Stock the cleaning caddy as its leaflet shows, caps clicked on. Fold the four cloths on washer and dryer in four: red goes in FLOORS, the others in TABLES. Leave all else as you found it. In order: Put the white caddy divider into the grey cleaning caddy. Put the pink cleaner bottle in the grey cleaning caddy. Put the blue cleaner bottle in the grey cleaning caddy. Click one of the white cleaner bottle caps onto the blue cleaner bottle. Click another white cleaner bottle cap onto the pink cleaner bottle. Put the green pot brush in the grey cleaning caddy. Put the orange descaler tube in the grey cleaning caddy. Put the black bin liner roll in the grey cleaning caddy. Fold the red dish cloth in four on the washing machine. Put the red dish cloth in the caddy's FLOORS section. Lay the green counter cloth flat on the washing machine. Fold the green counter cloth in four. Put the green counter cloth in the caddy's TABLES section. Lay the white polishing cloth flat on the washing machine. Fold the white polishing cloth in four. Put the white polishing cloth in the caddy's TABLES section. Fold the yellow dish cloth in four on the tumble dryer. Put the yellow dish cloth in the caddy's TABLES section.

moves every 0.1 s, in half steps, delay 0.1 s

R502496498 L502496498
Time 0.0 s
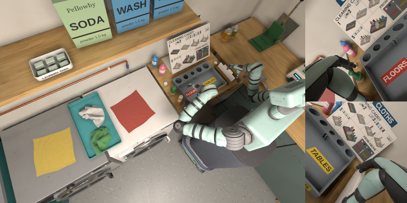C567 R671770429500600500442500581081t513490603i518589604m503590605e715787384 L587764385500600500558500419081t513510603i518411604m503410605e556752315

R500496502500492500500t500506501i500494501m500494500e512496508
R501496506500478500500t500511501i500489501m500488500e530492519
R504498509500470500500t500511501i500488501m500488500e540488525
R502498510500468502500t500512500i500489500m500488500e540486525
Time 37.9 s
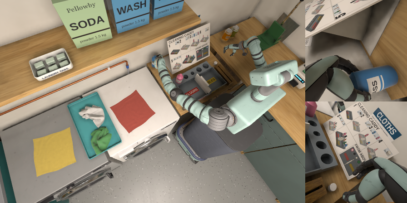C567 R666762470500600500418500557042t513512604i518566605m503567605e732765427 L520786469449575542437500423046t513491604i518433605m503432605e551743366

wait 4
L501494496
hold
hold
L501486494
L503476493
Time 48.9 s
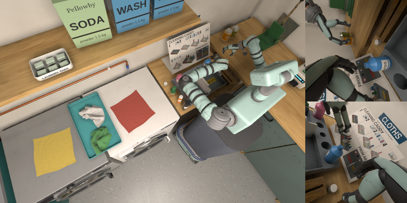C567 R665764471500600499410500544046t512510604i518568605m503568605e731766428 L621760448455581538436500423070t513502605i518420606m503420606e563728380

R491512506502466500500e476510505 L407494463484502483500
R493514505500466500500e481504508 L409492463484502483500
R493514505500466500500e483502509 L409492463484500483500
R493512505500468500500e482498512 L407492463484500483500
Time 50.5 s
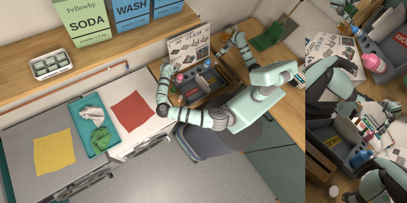C567 R658783477499600500410499456046t512510604i518568605m503568605e716766435 L549772422497600503430500428070t513502605i518420606m503420606e527729334

R502548498e478526480 L463550489495500495500
R502546498e480524481 L489564494
R502526498e486514489 L500570498
L502564500
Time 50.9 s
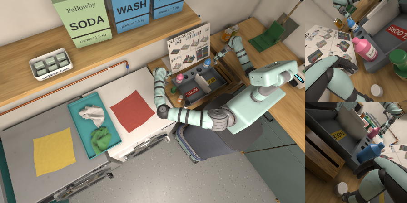C567 R658794477499600500410499457046t512510604i518568605m503568605e712772430 L542785420501600500430500429070t513502605i518420606m503420606e528735333

L504538499
hold
hold
L500496498
hold
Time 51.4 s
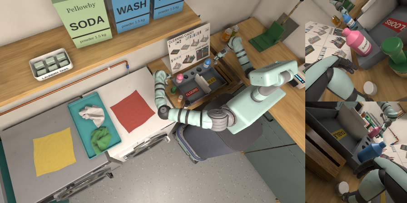C567 R659794477500600500410500457046t512510604i518568605m503568605e711773430 L543792421500600500430500429070t513502605i518420606m503420606e530740334

hold
R500498500
R498498500 L502496500
hold
hold
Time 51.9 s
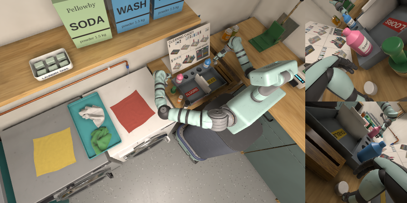C567 R658794477500600500410500457046t512510604i518568605m503568605e711773430 L543792421500600500430500429070t513502605i518420606m503420606e530740334

R502496498
hold
Re512490508
R500496498e536474517
Re552460525
R502496498500500500500e554452526
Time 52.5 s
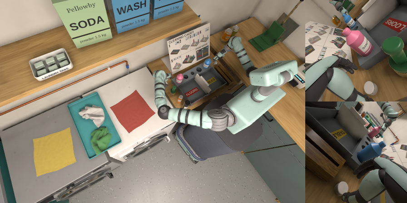C567 R658794477500600500410500457046t512510604i518568605m503568605e715770432 L543792421500600500430500429070t513502605i518420606m503420606e530740334

Re550448527
R502498498e544444526
R502498498e526462517
Re507484507
